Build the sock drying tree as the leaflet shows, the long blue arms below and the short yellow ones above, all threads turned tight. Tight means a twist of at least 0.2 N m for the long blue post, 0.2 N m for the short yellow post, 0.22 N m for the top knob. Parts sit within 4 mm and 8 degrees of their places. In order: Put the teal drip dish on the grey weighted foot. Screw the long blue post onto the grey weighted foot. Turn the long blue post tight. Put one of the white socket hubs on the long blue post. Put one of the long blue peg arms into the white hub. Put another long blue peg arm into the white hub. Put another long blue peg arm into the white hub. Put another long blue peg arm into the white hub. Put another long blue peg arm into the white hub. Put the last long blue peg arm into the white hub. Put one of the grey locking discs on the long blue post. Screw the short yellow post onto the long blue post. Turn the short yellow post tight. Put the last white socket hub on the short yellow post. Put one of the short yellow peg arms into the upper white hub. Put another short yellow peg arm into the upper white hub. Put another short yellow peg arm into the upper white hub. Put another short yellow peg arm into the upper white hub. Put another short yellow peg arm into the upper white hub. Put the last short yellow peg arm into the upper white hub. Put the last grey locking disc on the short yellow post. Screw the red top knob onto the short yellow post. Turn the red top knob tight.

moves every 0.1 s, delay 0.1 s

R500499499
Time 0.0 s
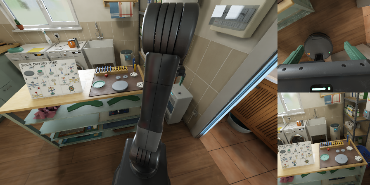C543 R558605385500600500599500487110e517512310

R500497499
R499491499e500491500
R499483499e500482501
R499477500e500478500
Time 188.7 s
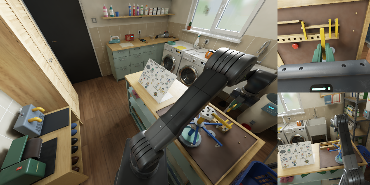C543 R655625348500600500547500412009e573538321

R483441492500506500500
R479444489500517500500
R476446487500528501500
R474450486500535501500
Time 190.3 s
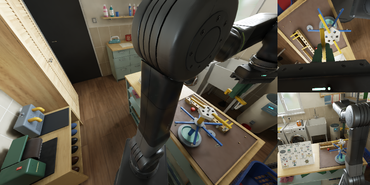C543 R598572319500600500400500503009e514508288

R465537483500536500500
R475540488500526500500
R485539493500516500500
R493531497
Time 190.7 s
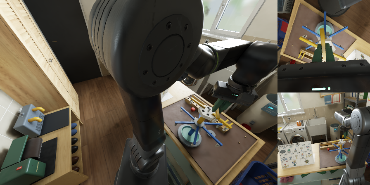C543 R585588312501600501412500548009e501509280

R497521499500502500500
R499511500
hold
hold
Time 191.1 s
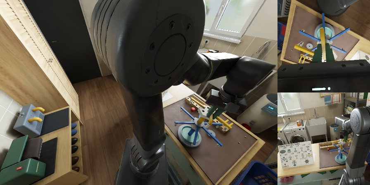C543 R584596312500600501414500551009e501509280

hold
hold
hold
R500500501
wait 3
R499500500
R499501501500501500500
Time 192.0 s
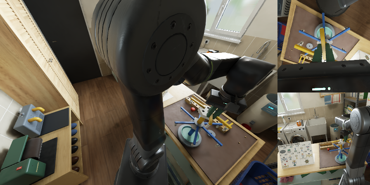C543 R584596312500600501414500551009e502509281

R499503501
R499504500
R499505500
R499507500
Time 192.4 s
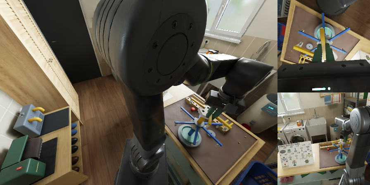C543 R584598312500600501415500552009e502508281

R499508501
R499508501
R499507500
R499506500500501500500
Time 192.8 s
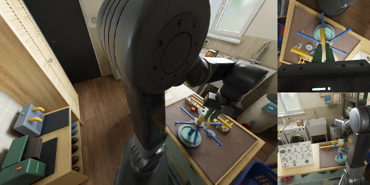C543 R584601312500600500415500552009e503508281

R499504500
hold
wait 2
R500499501500500500512
hold
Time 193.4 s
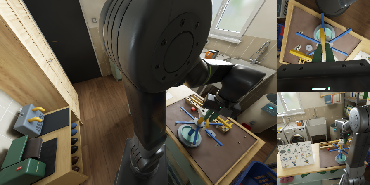C543 R584603312500600500415500553009e504508282

hold
R499500500
hold
hold
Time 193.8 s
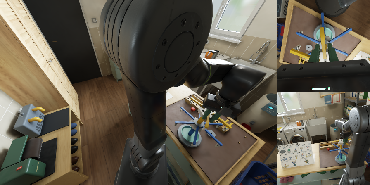C543 R584603312500600500415500553021e504508282

R500492501
R501478501500498500500
R509471509500492500500
R523473522500482500500
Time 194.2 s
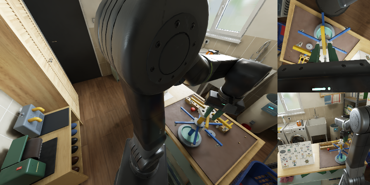C543 R584597313500600501414500550021e503508281

R535487533499471500500
R541504538499462500500
R541518539500458500500
R540525537501457500500
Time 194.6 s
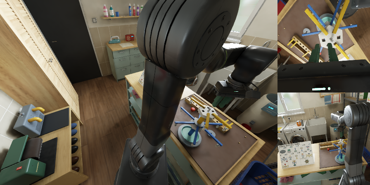C543 R600593327500600500400500505021e516509290

R538529535501457500500
R537532534501457499500
R535534534501457499500
R534536533500457499500
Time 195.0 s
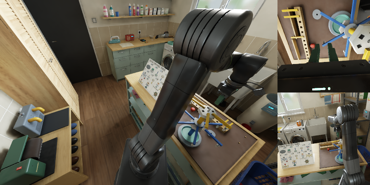C543 R617607342500600500417500444021e536514304

R533538531500456499500
R532540529501456500500
R531541528501457500500
R530543527501457499500
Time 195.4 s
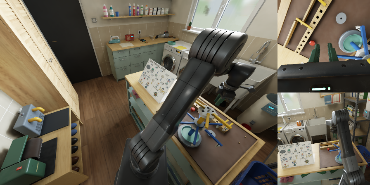C543 R631624356499600500469500405021e553524318

R527546526501458499500
R525548524501459499500
R521547520500466499500
R515544514500477499500
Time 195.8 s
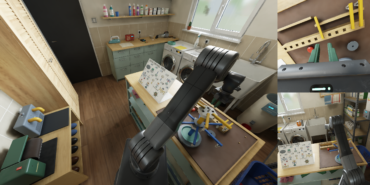C543 R643644367499600500530500405021e568539330

R509536508501487499500
R504526503501494499500
R501516500
hold
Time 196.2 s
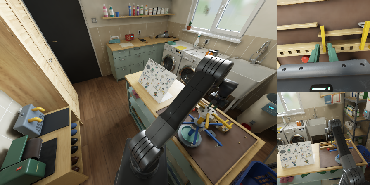C543 R647658370500600500547500412021e575550336

hold
hold
R499499500
R499500500
R499506499
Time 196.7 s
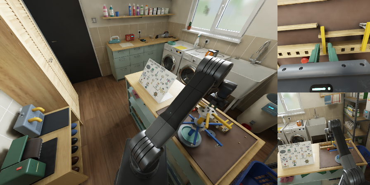C543 R647659370500600500547500412021e576551337

R499511499
R499513499
R499511500
R499508499
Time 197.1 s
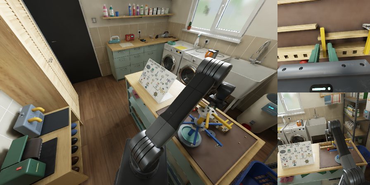C543 R647664370500600500547500412021e577553337

R499504499
R499501499
hold
R499499499500500500479
hold
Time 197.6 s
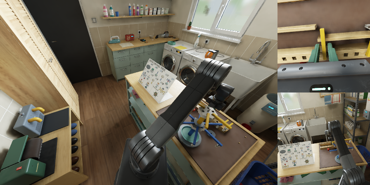C543 R647666370500600500547500412021e578554338

hold
R499499500
hold
hold
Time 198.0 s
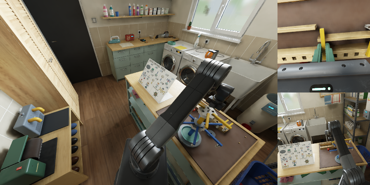C543 R647666370500600500547500412009e578554338

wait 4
R498499498
hold
R499499498
hold
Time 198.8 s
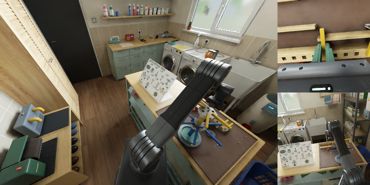C543 R647666370500600500547500412009e578554338

hold
R499484499
R498467499
R496451498500499500500
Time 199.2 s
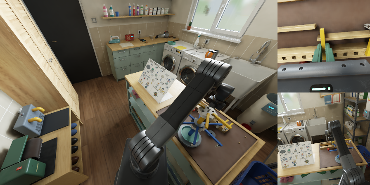C543 R647664370500600500547500412009e577553337

R494444496500497500500
R487442490500492500500
R478445484500486501500
R471448480500483501500
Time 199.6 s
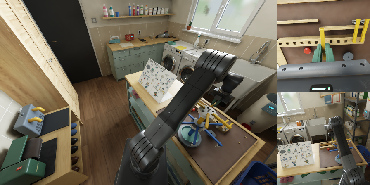C543 R644642368501600500552500415009e569541331

R467451477499482500500
R464454475499482500500
R463456474500482500500
R462458473500483501500
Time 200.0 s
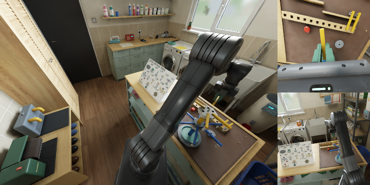C543 R631620359501600500573500431009e554525320

R460459472499486501500
R458462471499491500500
R458466470500496500500
R460473472
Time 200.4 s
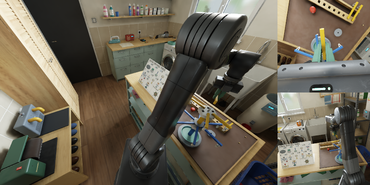C543 R614602347501600500585499447009e536514306

R465481476
R474495483
R484505490
R493506496
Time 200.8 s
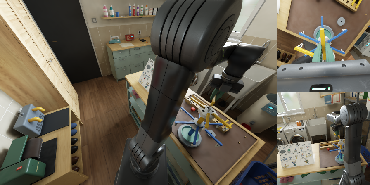C543 R600595337501600501585500448009e521510295

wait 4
R499500500
hold
R499500500
hold
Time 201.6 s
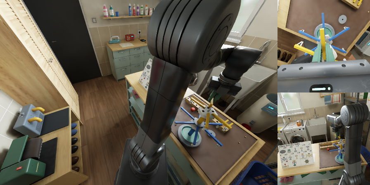C543 R598596336500600500585500448009e520509294

hold
R500501500
hold
R500502501
R499504500
R499506500
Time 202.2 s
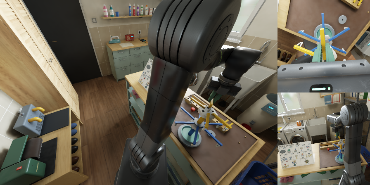C543 R599597336500600500585500448009e521509295

R499506500
R499507500
R499508500
R499508500500501500500
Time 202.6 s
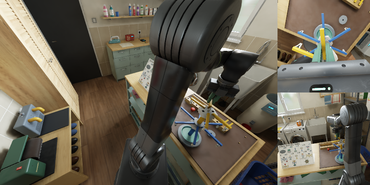C543 R599600336500600500585500448009e521510295

R499506499
R499503499
hold
hold
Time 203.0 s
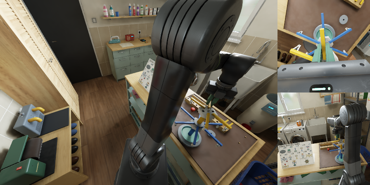C543 R599603336500600500585500447009e522510296

R499500500500500500512
hold
hold
R499499500
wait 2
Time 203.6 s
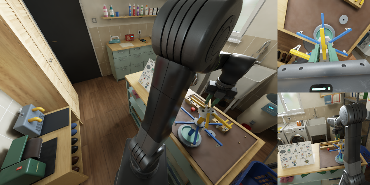C543 R599603336500600500585500447021e522510296

R500497500
R501485500
R507475501500501500500
R526483503500504500500
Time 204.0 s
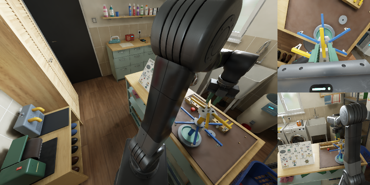C543 R599599336500600500585500447021e522510295

R546500505500507500500
R554518506500510500500
R553529506500511500500
R549536505500511500500
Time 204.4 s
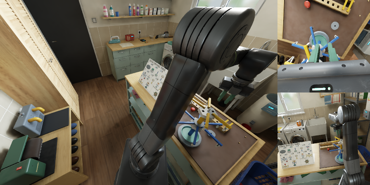C543 R621603339499600500577501436021e540515305

R547540505500511499500
R544543504500511499500
R542544504500512499500
R540546504500512499500
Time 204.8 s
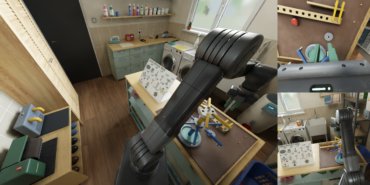C543 R639619340499600500567501425021e555523312

R537549504500511499500
R534552504500511499500
R530552503500511499500
R522549502500509499500
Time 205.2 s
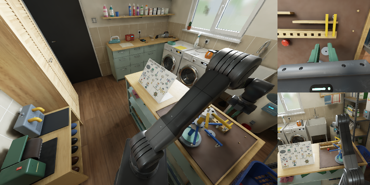C543 R655640342499600500553500415021e573538319

R514544501501506499500
R507533501
R503522500
R500511500
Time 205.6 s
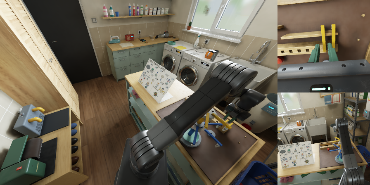C543 R661657343500600500547500412021e584550322

hold
hold
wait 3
R499498499
hold
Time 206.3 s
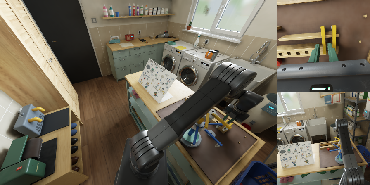C543 R661659343500600500547500412021e585551323

hold
hold
R499506499
R499512499
R498513499
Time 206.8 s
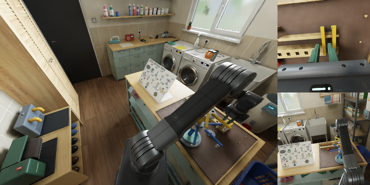C543 R661661343500600500547500412021e585552323

R498511499
R499508499
R499504499
R499501500
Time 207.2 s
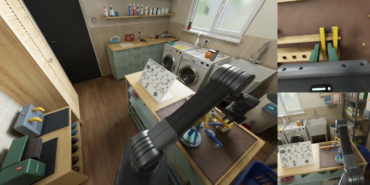C543 R661666343500600500547500412021e587554324

hold
R499500500500500500479
hold
hold
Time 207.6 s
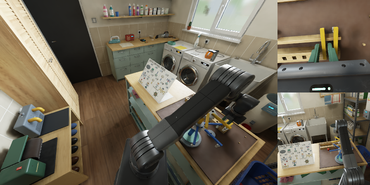C543 R661666343500600500547500412021e587554324

hold
hold
R499499499
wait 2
R499484499
R499468499
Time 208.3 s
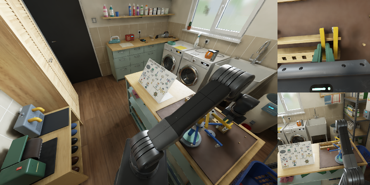C543 R661666343500600500547500412009e587554324

R498452499
R498443499
R496438499
R494439498
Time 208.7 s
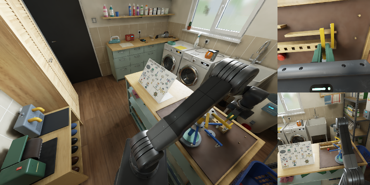C543 R661647343500600501547500412009e581546321

R491439498
R488439497
R484440496500498500500
R481441495499493500500
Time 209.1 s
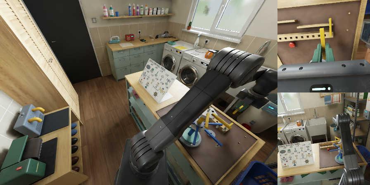C543 R658621342500600501547500412009e572536317

R476443494499483500500
R472446494500472501500
R469451493500464501500
R467456492500459500500
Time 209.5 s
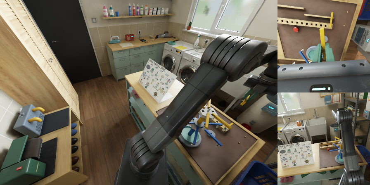C543 R648596340500600500567500426009e560526312

R464461492500457500500
R460465491500457500500
R457469490500457500500
R454473490500457500500
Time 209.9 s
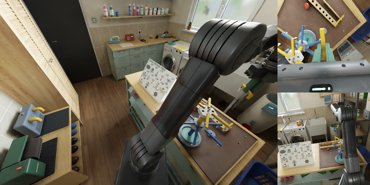C543 R633579337501600500598499481009e545517305

R452479489499457500500
R450486489499457501500
R448493489500457501500
R448500488500457500500
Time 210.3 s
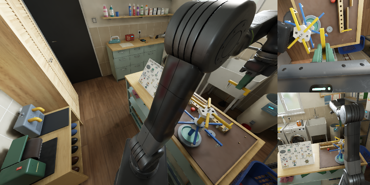C543 R613570332500600500590500544009e527511296

R448508489500457500500
R450516490500458500500
R455527490500460501500
R461537491500464501500
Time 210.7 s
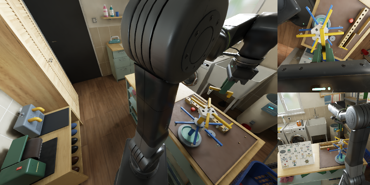C543 R591573327501600500544499590009e508508285

R472541494500474500500
R482540497500484500500
R491532499500492500500
R497522500
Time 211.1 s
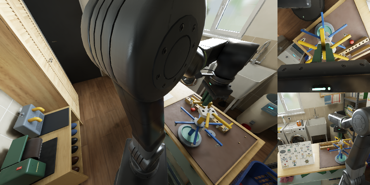C543 R578590325500600500505500600009e501509278

R499510500
R499503500
hold
hold
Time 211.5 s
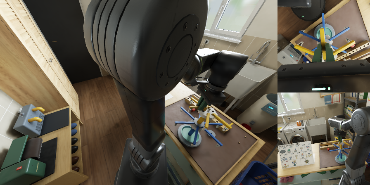C543 R577596324500600500503500600009e502509279

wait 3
R500500501
hold
hold
R500500500
hold
hold
R499501500
R499502500
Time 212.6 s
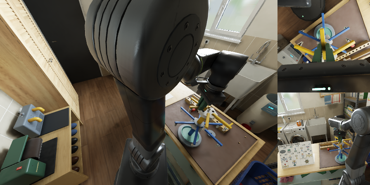C543 R577596324500600500503500600009e502509279

R499503501
R499504501
R499506500
R499508500
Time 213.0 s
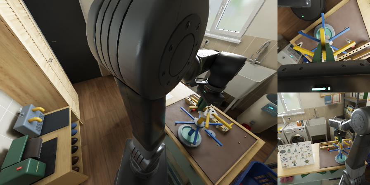C543 R577598325500600500503500600009e502509279

R500510500
R500509500
R500508500
R499505500
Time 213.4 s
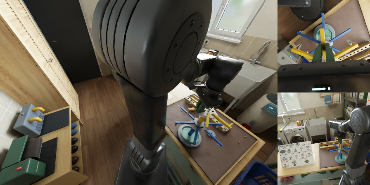C543 R577602325500600500503500600009e503508280

R499502500
hold
hold
R500500500500500500512
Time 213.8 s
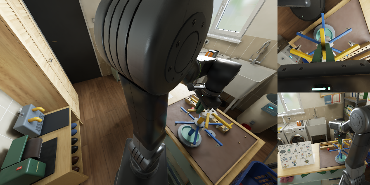C543 R577603324500600500503500600009e504508281

hold
hold
hold
hold
